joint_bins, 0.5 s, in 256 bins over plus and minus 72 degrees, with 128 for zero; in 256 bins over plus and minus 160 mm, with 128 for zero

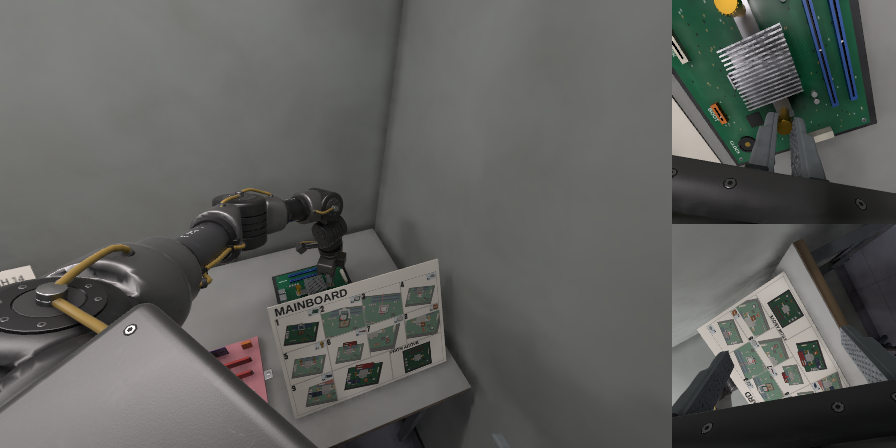R joints -23 34 -34 132 0 -34 -65, 326 -128 980, 67 54 -51, -51 -16 -84, 110. L joints 58 32 -75 50 -69 -17 29, 569 375 868, 0 -1 -100, 95 32 0, 14. Torso joints 924. Base. Head 34 43. Camera 117 46 1625, 60 41 -69, 57 -82 0

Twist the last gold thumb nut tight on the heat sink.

128 128 128 128 128 128 128 255 137 128 101 133 137 144 32 21 128 128 128 128 128 128
